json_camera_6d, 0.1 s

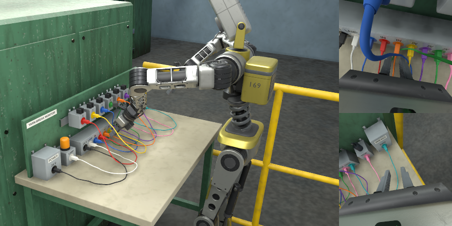R 8 -121 1971, -48 58 65, 65 -26 71, 29. L -270 98 1714, -62 65 44, 38 -24 89, 22. Base. Camera 809, 6 -92 -38
{"right": {"position": [0.008, -0.121, 1.971], "rotation": [-0.588, -0.769, 0.250, 0.648, -0.264, 0.714], "gripper": 0.029}, "left": {"position": [-0.270, 0.098, 1.714], "rotation": [-0.688, -0.718, 0.104, 0.385, -0.239, 0.892], "gripper": 0.022}, "base": [0.000, 0.000, 0.000]}

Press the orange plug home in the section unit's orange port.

{"right": {"position": [0.008, -0.121, 1.971], "rotation": [-0.588, -0.769, 0.250, 0.648, -0.264, 0.714], "gripper": 0.029}, "left": {"position": [-0.235, 0.084, 1.692], "rotation": [-0.694, -0.714, 0.093, 0.382, -0.255, 0.889], "gripper": 0.023}, "base": [0.000, 0.000, 0.000]}
